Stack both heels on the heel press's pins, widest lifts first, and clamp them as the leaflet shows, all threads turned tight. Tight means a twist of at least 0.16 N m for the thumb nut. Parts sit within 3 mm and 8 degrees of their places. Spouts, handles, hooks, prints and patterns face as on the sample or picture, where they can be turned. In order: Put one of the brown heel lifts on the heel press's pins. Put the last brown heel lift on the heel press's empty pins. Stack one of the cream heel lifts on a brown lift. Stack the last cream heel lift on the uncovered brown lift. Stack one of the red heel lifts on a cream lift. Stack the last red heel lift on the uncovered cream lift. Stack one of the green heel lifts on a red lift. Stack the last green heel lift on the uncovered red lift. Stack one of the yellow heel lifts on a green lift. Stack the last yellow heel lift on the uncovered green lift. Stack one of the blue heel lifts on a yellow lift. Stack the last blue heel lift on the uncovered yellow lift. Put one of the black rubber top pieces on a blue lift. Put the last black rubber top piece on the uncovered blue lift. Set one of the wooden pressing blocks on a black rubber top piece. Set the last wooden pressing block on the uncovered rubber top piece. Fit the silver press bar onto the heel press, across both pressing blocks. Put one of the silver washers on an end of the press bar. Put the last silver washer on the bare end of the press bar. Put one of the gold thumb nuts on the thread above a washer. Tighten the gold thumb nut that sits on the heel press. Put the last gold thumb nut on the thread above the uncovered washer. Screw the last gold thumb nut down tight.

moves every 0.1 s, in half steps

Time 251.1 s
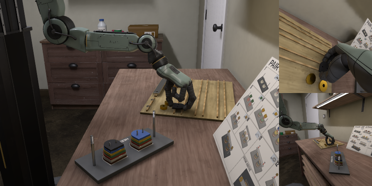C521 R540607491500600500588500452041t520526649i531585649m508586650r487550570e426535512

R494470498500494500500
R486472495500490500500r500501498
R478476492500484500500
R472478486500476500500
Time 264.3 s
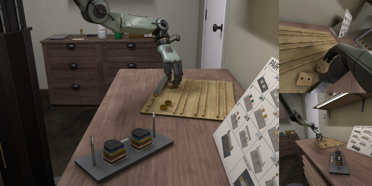C521 R542603556500600500531500405050t520521649i530590650m508592649r487548579e457521542

R501528498t500501500i500499500m500500501
R500524500t500505500i500498500m500498500r500500499
R500518500t499500500i500499500m500499500r500500501
Rt500502500i500498500r499500500
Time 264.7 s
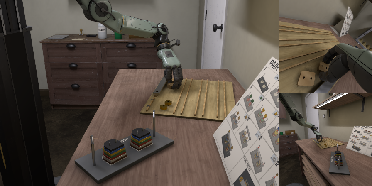C521 R542608556500600500531500405045t519524649i530588650m508590650r487548580e459519543

R500502500t500499500i500501500m500499500r500500501
Ri500501500
hold
Rt500502500i500498500m500499500
Rt500505500i500495500m500495500
Ri500495500
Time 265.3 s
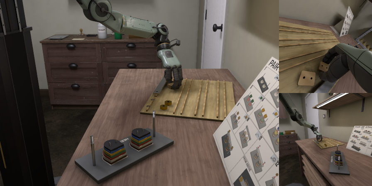C521 R542608556500600500531500405040t520527649i530586650m508586650r487548580e459519543

Rt500505500i500495500m500495500
Rt500504500i500495500m500495500
Rt500504500i500495500m500495500
Rt500504500i500495500m500495500
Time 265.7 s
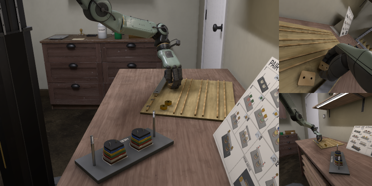C521 R542608556500600500531500405031t520530649i531580650m508581650r487548580e459519543

Rt500499500i500494500m500501500
Rt500505499i500498499m500498499r500500499
Rt501511497i500497498m500496498r500500497
Rt501516496i499496498m500493498r500500496
